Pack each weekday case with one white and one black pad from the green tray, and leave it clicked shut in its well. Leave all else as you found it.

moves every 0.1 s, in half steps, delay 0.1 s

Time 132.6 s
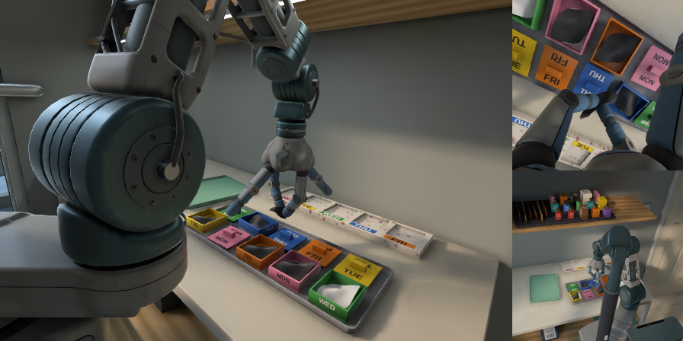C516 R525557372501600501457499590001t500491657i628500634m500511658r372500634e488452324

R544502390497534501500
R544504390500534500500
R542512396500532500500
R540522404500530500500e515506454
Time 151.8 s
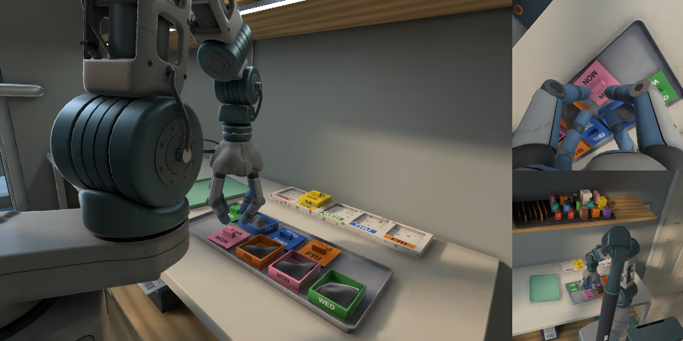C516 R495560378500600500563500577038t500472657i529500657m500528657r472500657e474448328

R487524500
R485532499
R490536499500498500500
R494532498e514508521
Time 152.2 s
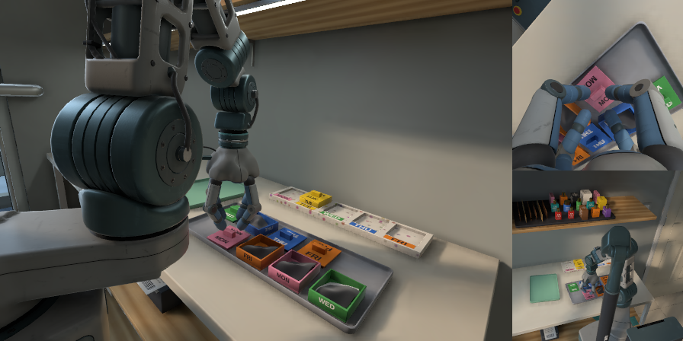C516 R493565378500600500563500577038t500472657i529500657m500528657r472500657e475448332

R498526499e514508515
R500514500
hold
R500500500500500500500
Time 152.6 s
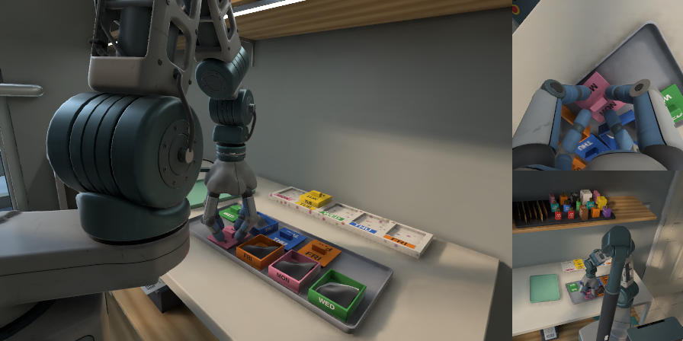C516 R492570378500600500563500578037t500472657i529500657m500528657r472500657e477449334

R500500500
Rt500505500i495500500m500495500r506500500
Rt500511500i489500500m500489500r512500500
Rt500511500i489500500m500489500r512500500
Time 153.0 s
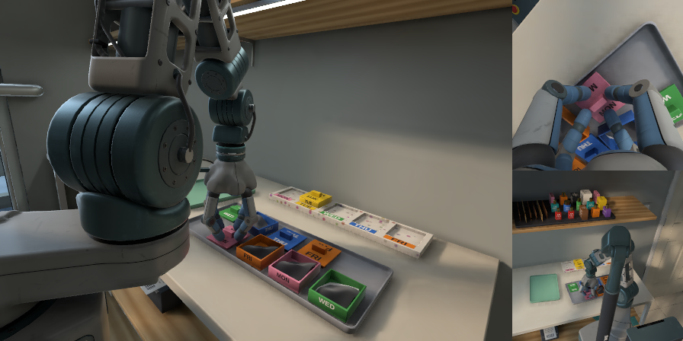C516 R492570378500600500563500578024t500479657i524500658m500522657r478500658e477449334

Rt500511500i495500500m500488500r512500500
Rt500499499i496500497m500499498r504500497
Rt500501497i489500494m500495495r511500493
Rt500505494i480500489m500489491r518500488
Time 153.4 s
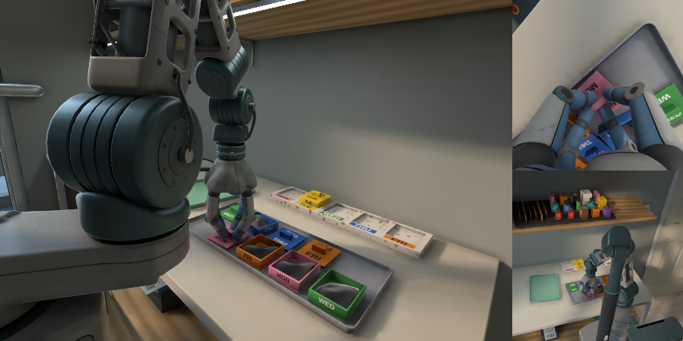C516 R492570378500600500563500578012t500484655i524500657m500515654r479500658e477449334

Rt500510494i477500488m500484490r522500487
Rt500507496m500487492
Ri477500488
Ri478500488m500488493
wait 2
R508468494
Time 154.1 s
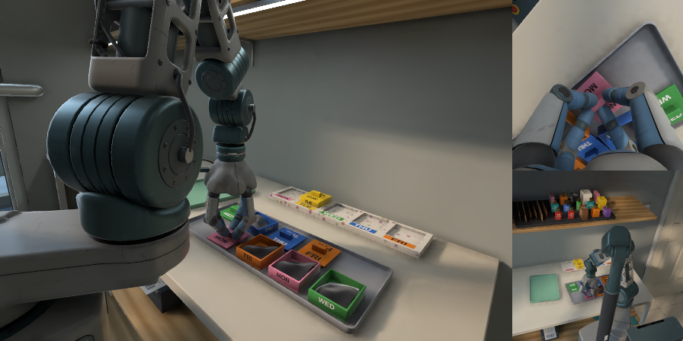C516 R492569378500600499563500578007t500487653i523500657m500513653r480500657e477449334

R520442485t500505498
R548444461500502500500
R576464441
R594482430499504502500
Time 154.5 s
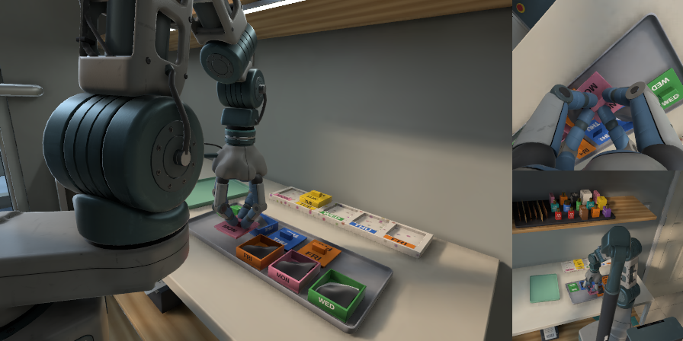C516 R501560371500600500563500577007t500487654i523500657m500513653r480500657e477448322

R596494426
R593502427498502499500
R589506432499502497500
R577504443501504498500
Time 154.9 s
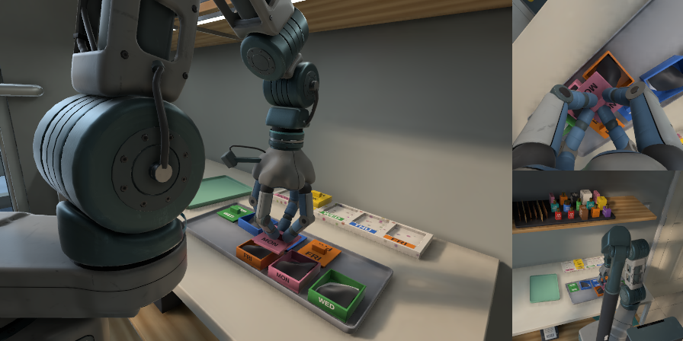C516 R523560354500600500565500576007t500487654i523500657m500513653r480500657e483448316

R559504454
R531502474
R511500493
hold
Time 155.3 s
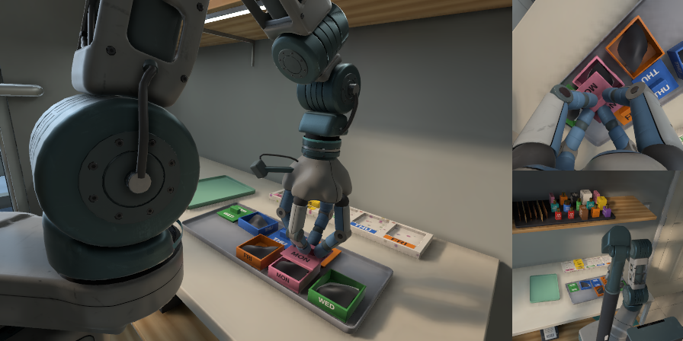C516 R529560350500600500566500575007t500487654i523500657m500513653r480500657e486449314

hold
R481510500
R466520500
R473526500498498499500
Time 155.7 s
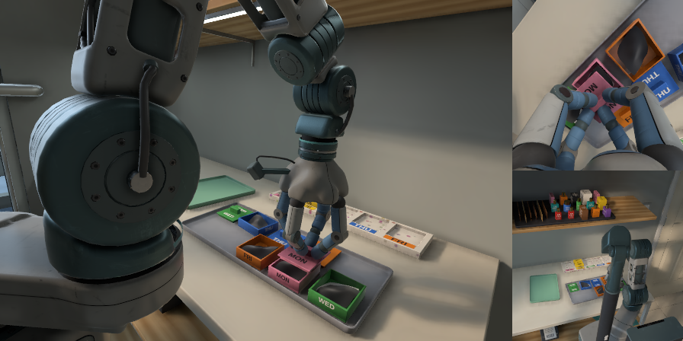C516 R526562350500600500566500575007t500487654i523500657m500513653r480500657e485449314

R490528499
R498526499r522501488
R498524499r522501488
R498526499r522501488
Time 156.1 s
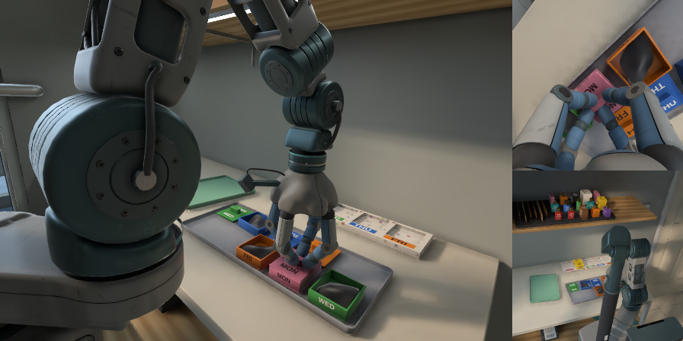C516 R525566350501600499565500576007t500487654i523500656m500513653r480500657e487449316

R498532499t500506497i478500489
R498534499499500502500r521500489
hold
Rt500505497
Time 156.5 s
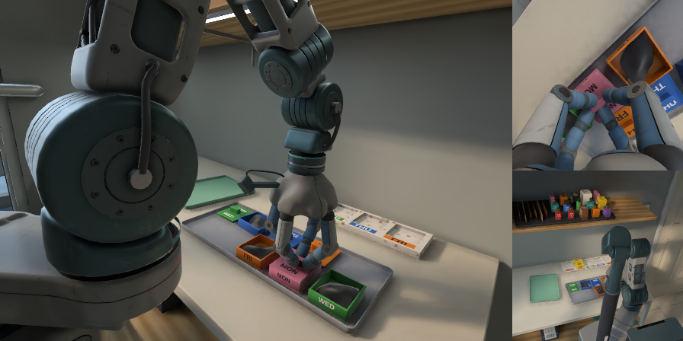C516 R525566350501600500565499576007t500487653i523500656m500513653r480500656e487449317

R504502501500500500500
hold
hold
R498504499
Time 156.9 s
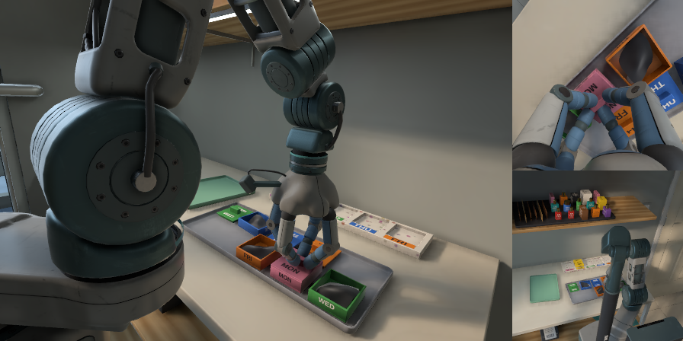C516 R525566350501600500565499576007t500487653i523500656m500513653r480500656e487450316

hold
R500502500
R500500500
R499492502
R500464506
R502440520t500501500i484500493m500494497r515500493
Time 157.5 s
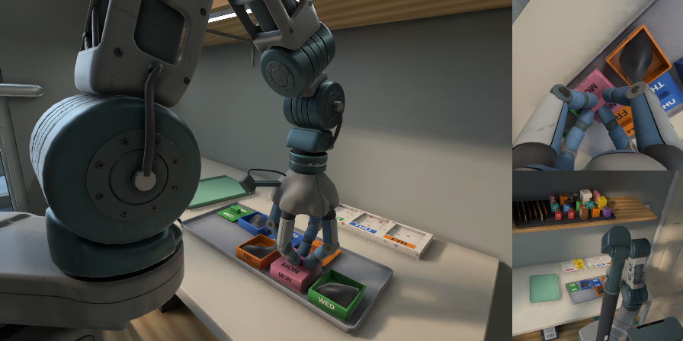C516 R525565350501600500565500576007t500487653i523500656m500513653r480500656e485449315

R508436553500502500500t500502499i483500492r516500492
R511450588t500504498i481500491m500491495r519500491
R514472612500504500500t500506497i479500489m500489494r521500489
R514488618i477500489m500488493r522500489
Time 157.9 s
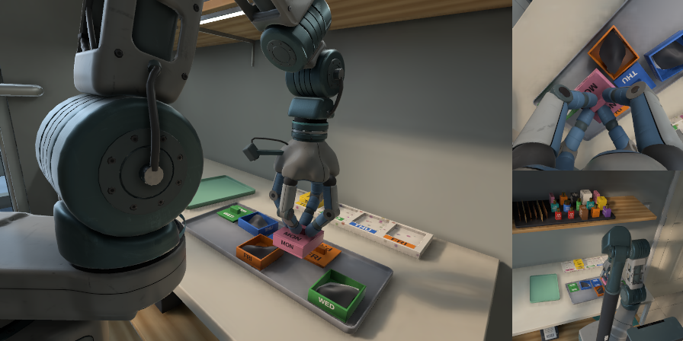C516 R527553364501600500566499575008t500486653i523500657m500513653r480500657e485449322

R516498619
R516502619500502500500r522500488
R514502618503504499500
R514502618503504499500
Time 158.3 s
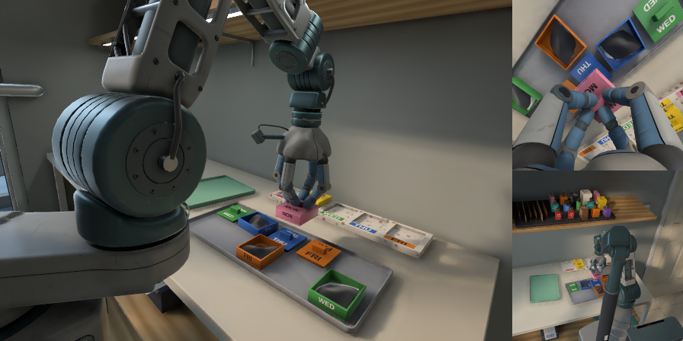C516 R530552389500600500568500573007t500487653i523500657m500513653r480500657e490455341

R517502617
R516504619501502498500t500503498i481500490m500491495r519500490
R516502619503504499500t500505498i478500489m500489494r521500489
R514502618t500505497i477500488m500488493r522500488
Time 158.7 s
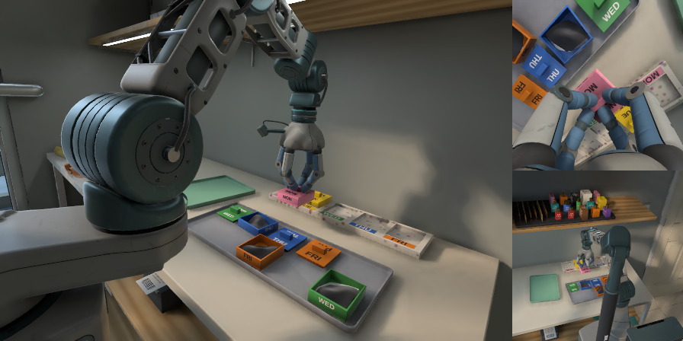C516 R534553417500600500570500572008t500487653i523500657m500513653r480500657e494465361

R515502614503502497500
R515502610501502496500
R514500593
R511500571503502499500
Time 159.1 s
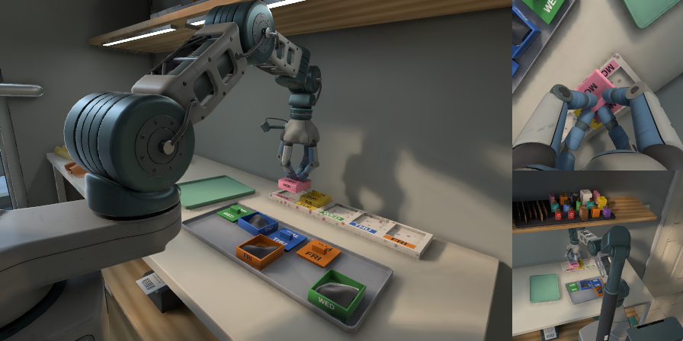C516 R536553437501600500571499571007t500487653i523500657m500513653r480500657e496481380

R507500538
hold
Rm500489494
hold
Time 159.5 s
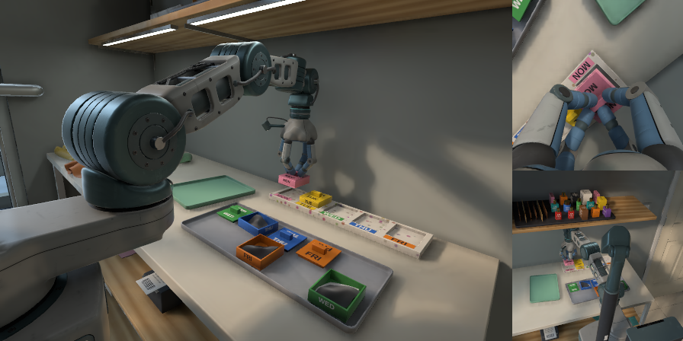C516 R537553444501600501571498570007t500487653i523500657m500513653r480500657e496487384

R500498500
R500502500
R502518501499500502500t500505498
R501534503
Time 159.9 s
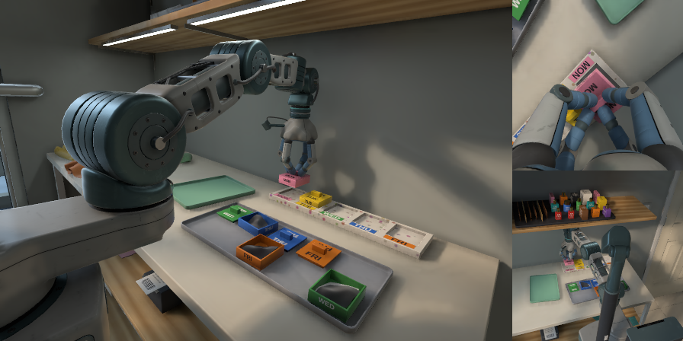C516 R537554444501600501571498570007t500487653i523500657m500513653r480500657e496487384

R501540503499498502500
R499538502t500503499i480500490m500492496r519500490
R501532498t500501500i483500492m500495498r516500492
R500526500
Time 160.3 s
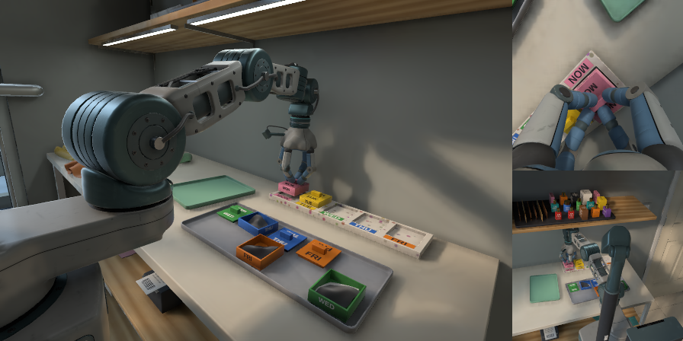C516 R538562444500600501571499571008t500486654i523500657m500513654r480500657e497490385

R500512500
hold
R500502500t500502498i482500491m500493496r517500491
hold
Rt500502499i487500494m500495498r512500494
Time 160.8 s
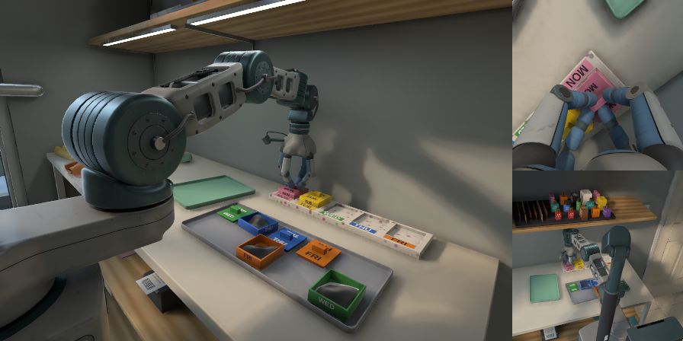C516 R538564444500600501571499571009t500486654i524500657m500514654r479500657e497491385

Rt500501501i496500499m500499500r504500499
Rt500499501i501500500m500502500r499500500
Rt500496500i504500500m500503500r497500500
Rt500493500i505500500m500506500r495500500
Rt500490502i507500500m500510502r493500500
Rt500491502i507500500m500510502r492500500
Rt500494502i507500501m500508503r492500501
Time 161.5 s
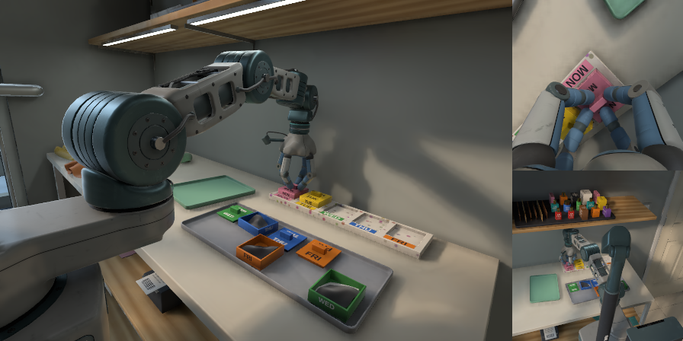C516 R538564444500600501571499571028t500476656i529500657m500523655r473500657e497491385

R497496497t500496501i506500501r494500501
R487478487t500498501
R472464476t500500501i499500500m500499500r501500500
R451464457t500505498i490500497m500492497r509500497e482420452
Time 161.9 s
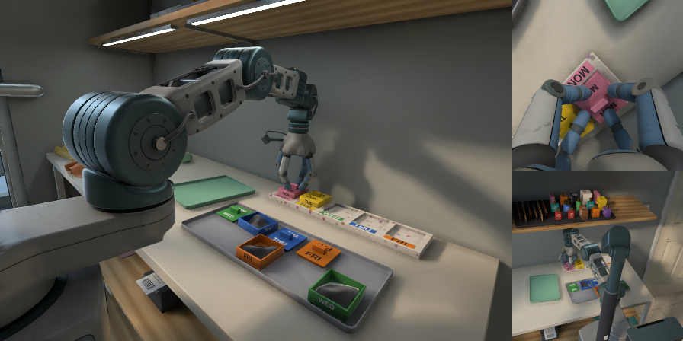C516 R535561442500600501571499571036t500472657i534500658m500527657r468500657e495484382

R431478440498498499500t500499500i495500500m500501500r503500500
R422486428
R417492427499498502500
R417496427499496504500
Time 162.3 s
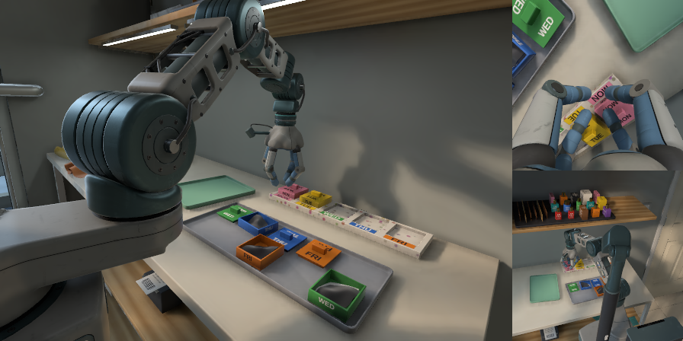C516 R519557428501600501570498572036t500472657i529500657m500527657r472500657e488466368

R420500428
R422506430497498501500
R427512434497498501500
R440514445
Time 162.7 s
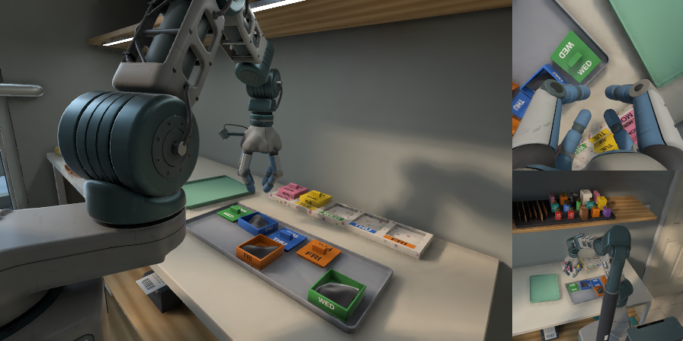C516 R503558414501600501568499573037t500471657i529500657m500528657r472500657e480456355

R456512460
R477506480
R492502493
hold
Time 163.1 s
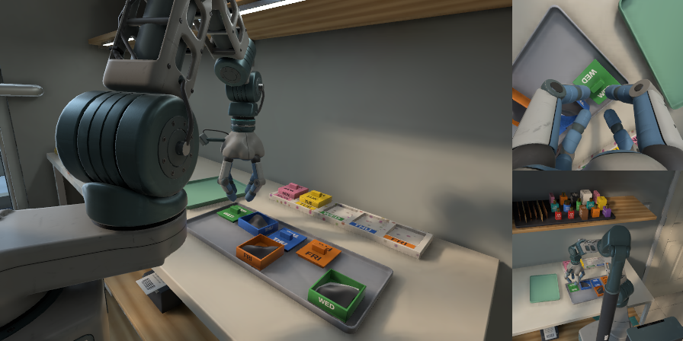C516 R497560408500600500568499573037t500471657i529500657m500528657r472500657e478454351

hold
R493512502
R485526501
R483534501
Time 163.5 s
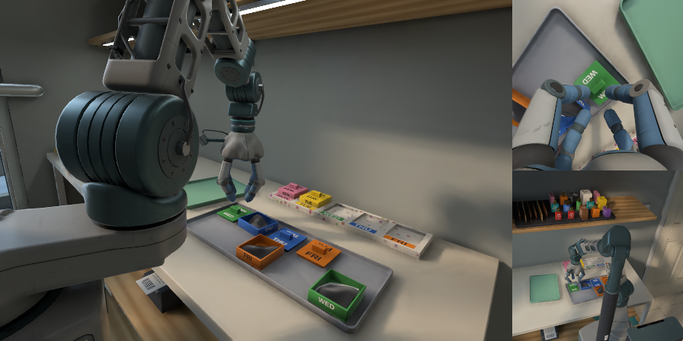C516 R496561408500600500568500573037t500471657i529500657m500528657r472500657e478454353

R487536500
R494532498
R498526499
R500514500
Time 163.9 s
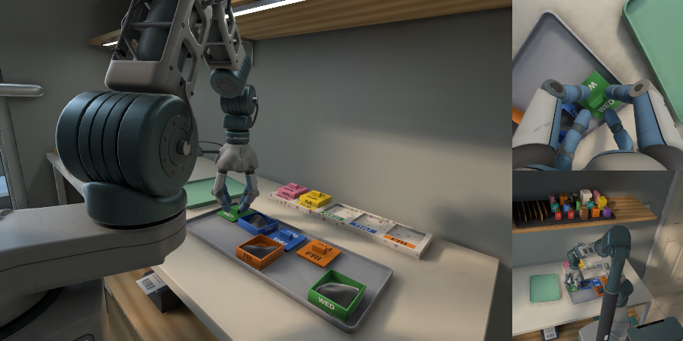C516 R493569408500600500568500573037t500471657i529500657m500528657r472500657e478456356

hold
hold
hold
Rt500511500i488500500m500489500r511500500
hold
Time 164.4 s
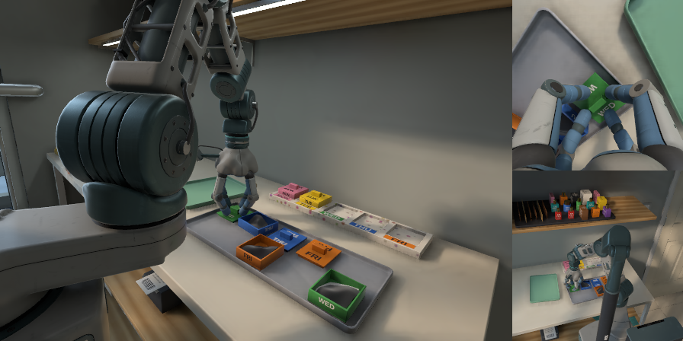C516 R493570408500600500568500573033t500474657i527500658m500526657r474500657e478456357

Rt500512500i488500500m500488500r512500500
Rt500500499i497500498m500499499r503500498
Rt500502497i490500494m500495496r510500494
R500504500t500506495i482500490m500488492r518500490
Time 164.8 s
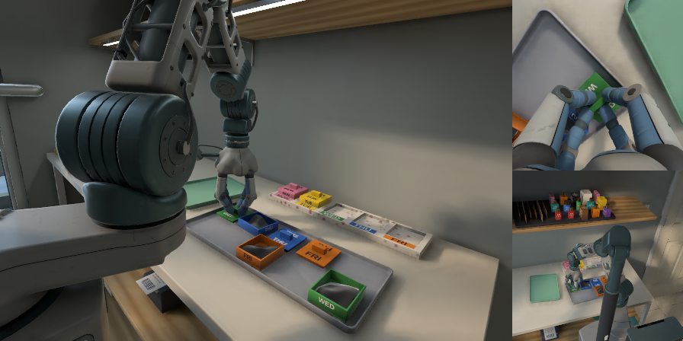C516 R494570408500600500568500573016t500482656i522500658m500517656r477500658e478456357

Rt500511494i477500487m500483489r523500487
Rt500508496m500486492
hold
Rt500505497
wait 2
R507468492
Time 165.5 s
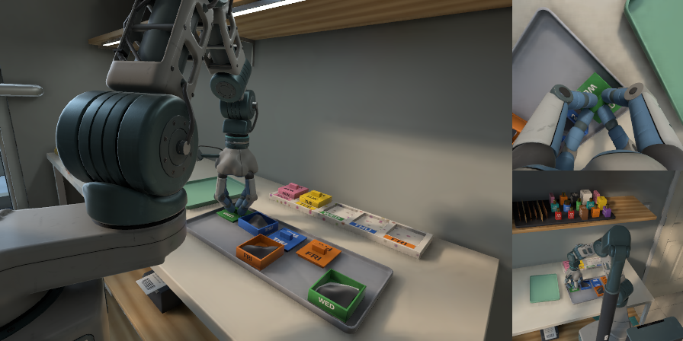C516 R494570408500600500568500573007t500487653i521500657m500513654r478500657e478456357

R516440478
R539442445
R558464418
R569482403
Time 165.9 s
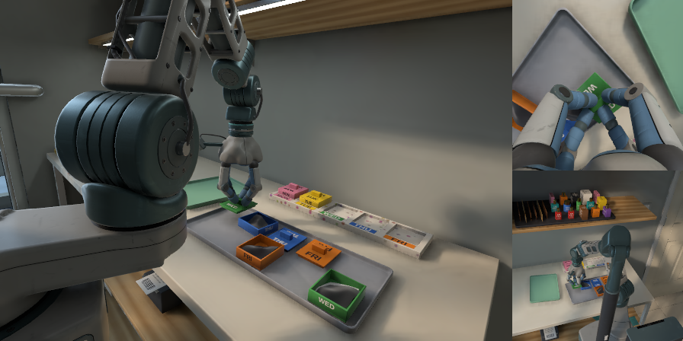C516 R499560401500600500568500573007t500487653i521500657m500513654r478500657e479452344

R571494397e525492422
R571500397
R571502397
R571502399
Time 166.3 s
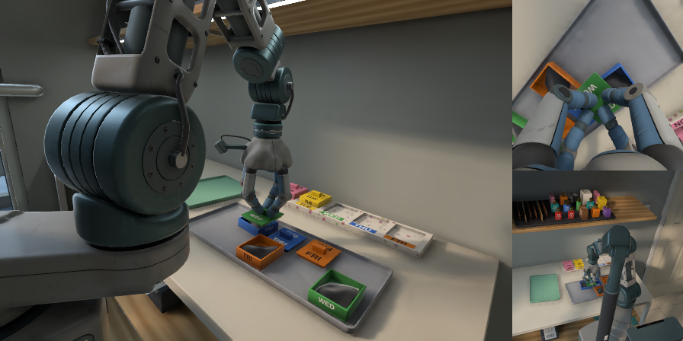C516 R516559376500600500568500573007t500487653i521500657m500513654r478500657e484450328

R571504399
R571502399
R571502399
R571502399
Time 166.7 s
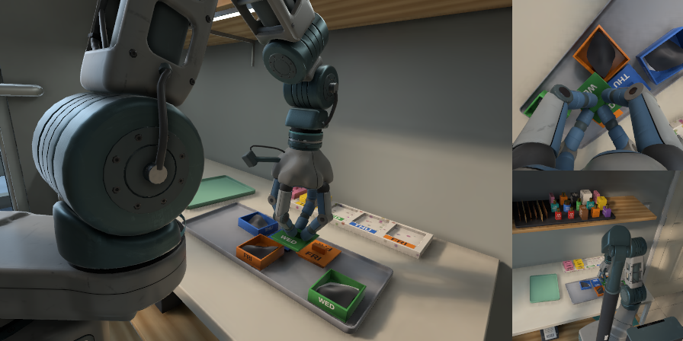C516 R531559355500600500568500573007t500487653i521500657m500513654r478500657e488450317

R567502404500498500500
R556502419
R543502438
R526500466
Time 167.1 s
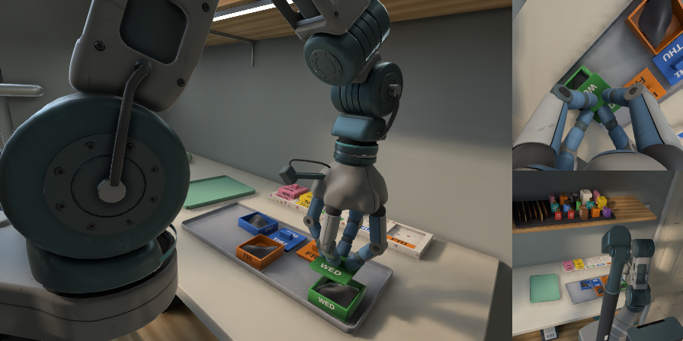C516 R543560337499600501567500574007t500487653i521500657m500513654r478500657e493451309

R508500488
hold
hold
R482508503498500499500i478501488r522501488
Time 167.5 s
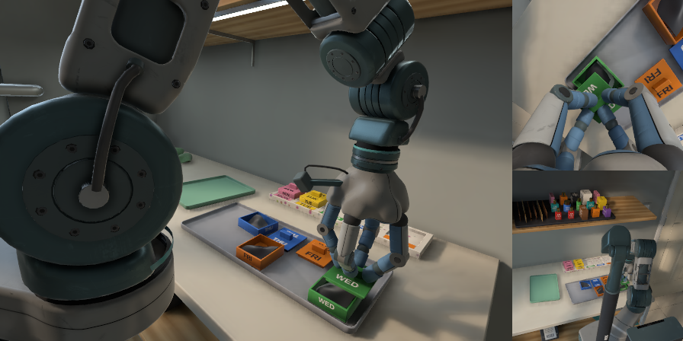C516 R544560336500600500567500574007t500487653i521500657m500513654r478500657e493451309

R470518503i478501488r522501488
R474526502i478501488r522501488
R487530500i478501488r522501488
R496528501500502500500i478501488r522501488
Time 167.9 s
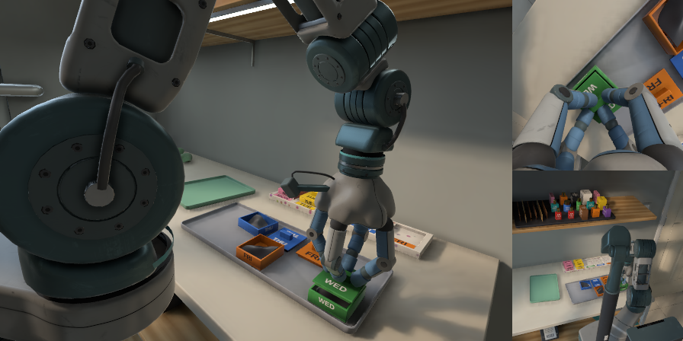C516 R540564336500600500567500574007t500487653i521500657m500513654r478500657e493451310

R498524499i478501488r522501488
R500526500i478501488r522501488
R500534500
R500534500
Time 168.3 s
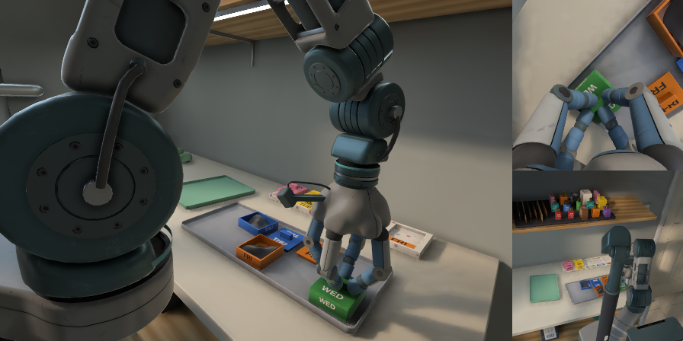C516 R540566336501600500568499573007t500487653i521500656m500513654r478500656e494451311

hold
R504502501500500500500
hold
hold
